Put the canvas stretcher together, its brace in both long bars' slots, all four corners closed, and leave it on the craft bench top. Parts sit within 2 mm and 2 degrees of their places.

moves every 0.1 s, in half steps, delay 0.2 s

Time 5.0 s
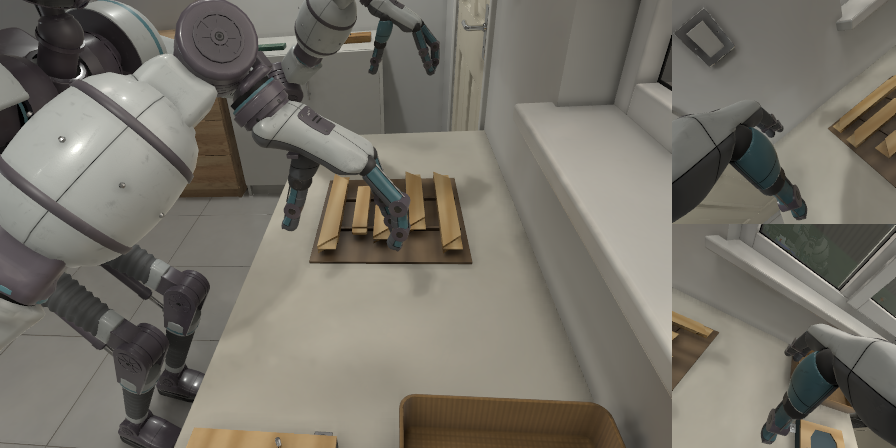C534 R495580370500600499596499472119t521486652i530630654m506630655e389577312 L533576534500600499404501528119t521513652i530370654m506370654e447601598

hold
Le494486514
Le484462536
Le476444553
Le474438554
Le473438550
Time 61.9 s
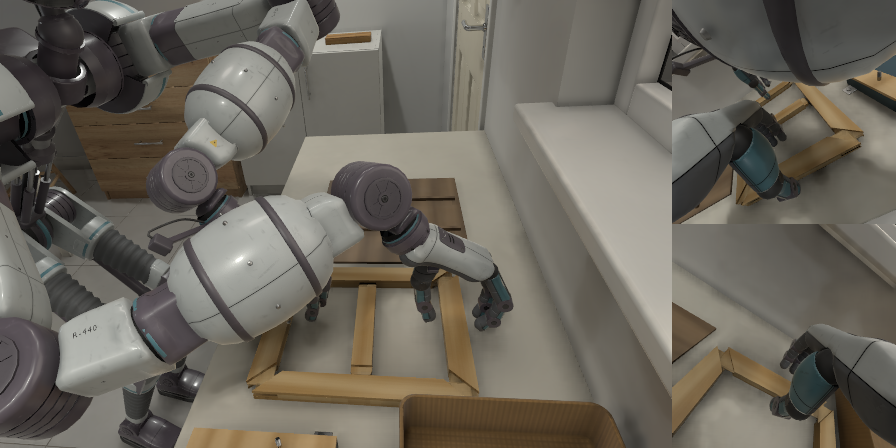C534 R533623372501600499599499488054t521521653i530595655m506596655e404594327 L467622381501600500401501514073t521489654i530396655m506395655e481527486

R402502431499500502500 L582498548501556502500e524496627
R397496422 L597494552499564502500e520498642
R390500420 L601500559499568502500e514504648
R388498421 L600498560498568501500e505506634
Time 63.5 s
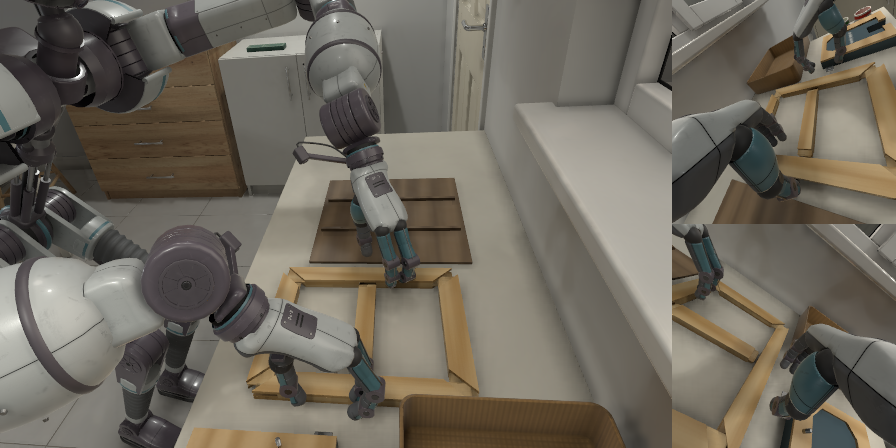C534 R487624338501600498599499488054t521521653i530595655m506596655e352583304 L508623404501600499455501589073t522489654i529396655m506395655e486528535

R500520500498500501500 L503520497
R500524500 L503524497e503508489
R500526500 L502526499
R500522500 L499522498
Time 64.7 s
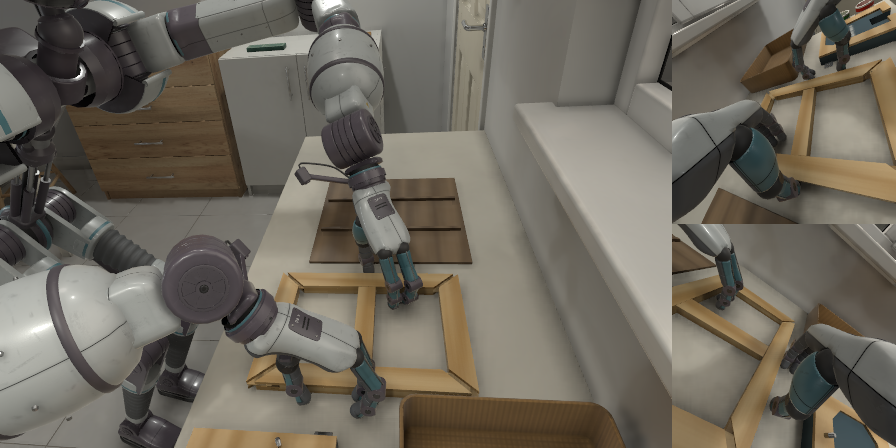C534 R487631344500600498599499488054t521521653i529595655m506596655e354587305 L508630397501600500455501589074t521490654i529396655m506395655e487533528

L499500498
Lt501497500
R500500500i501500499 L500500500
R498500494 L500500506t502496500
R498500488 L502500512t502495500
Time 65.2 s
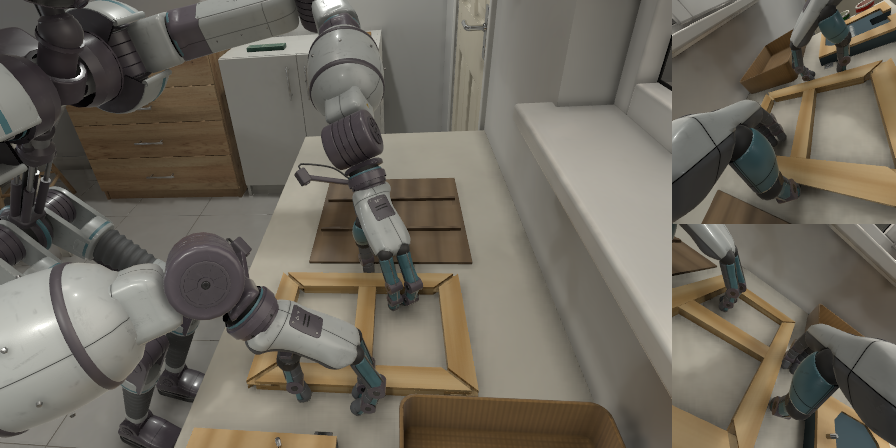C534 R487631344500600498599499488054t521521653i529595655m506596655e354587305 L508630397501600500455501589075t520491653i529396655m506395655e487533528

R498496488i501501500 L502498512t502496499
R499492490 L501492510
R500484494i500500501e499496498 L500484506t500501500e497482503
R501474498e503492497 L501474502t499502501
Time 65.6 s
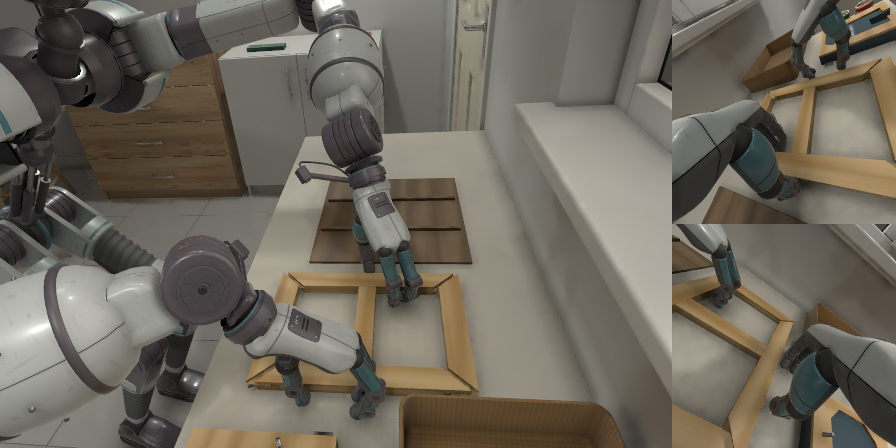C534 R487630342500600498599499488055t521521653i530596654m506596655e353586305 L508629399501600499455501589071t522486653i529396655m506395655e487533530

R508458506 L493460496500496500500t499502501
R521450515 L483452491501488502500
R548460534 L461460481502474501500
R573480549 L439478470502458499500
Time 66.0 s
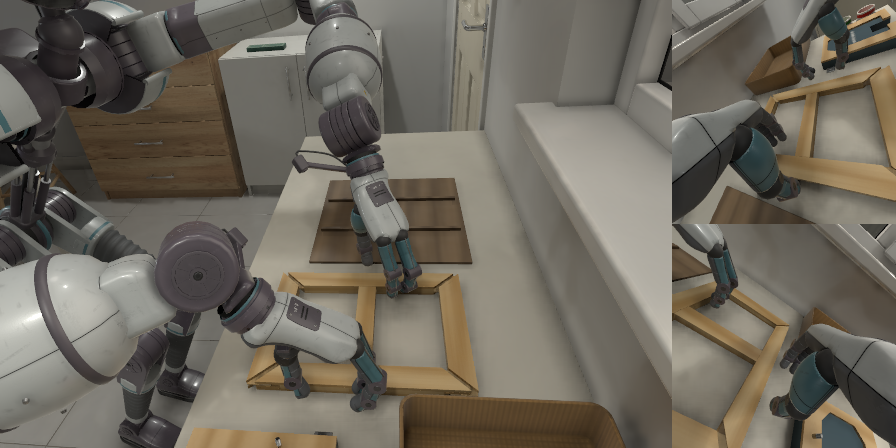C534 R489623343501600498599499488054t521521653i530595655m506596655e356585305 L506622399500600499452501587073t521489654i529396655m506395655e486527530

R594496561 L418494458500444500500e499484427
R607502570500500500500 L408500452499436498500e498490404
R610502575 L401500448499432498500e493490379
R609500576 L400500451501432498500e487496366
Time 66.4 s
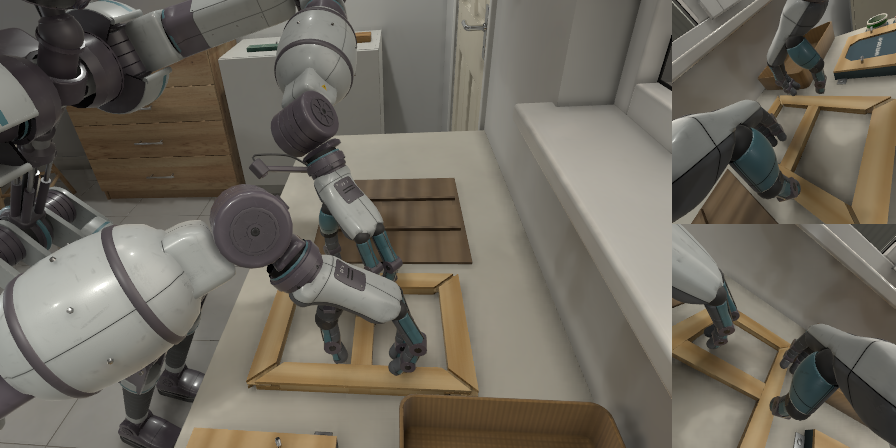C534 R506620355500600498599500488054t521521653i530595655m506596655e377591312 L492619392500600500424500565073t521489654i529396655m506395655e486524518

R603500571499500498500 L405500454502436499500e480498366
R597502565501500498500 L412504458502442499500e477506375
R576510550 L434512468502456499500e478510400
R550518535 L456520478502470499500e482512426
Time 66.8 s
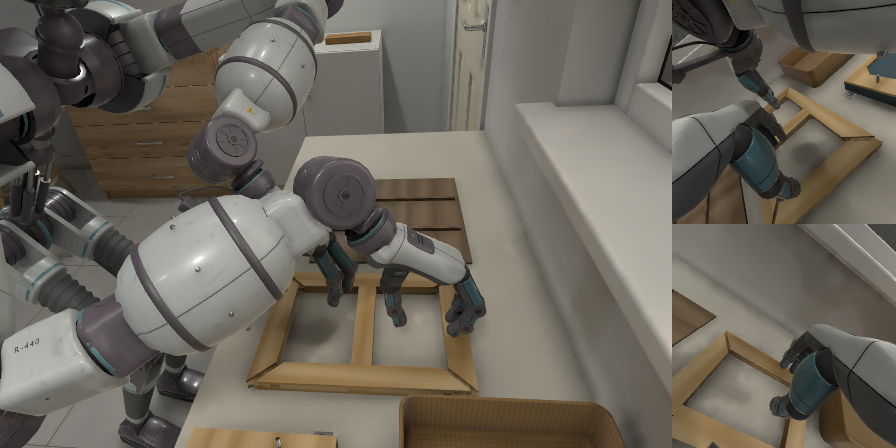C534 R528620369500600499599500488054t521521653i530595655m506596655e401594324 L473619383500600499403501525073t521489654i529396655m506395655e482524493

R524520516 L480522489502484499500e492516461
R507520504e501508504 L491520497e497512484
R500514500
hold
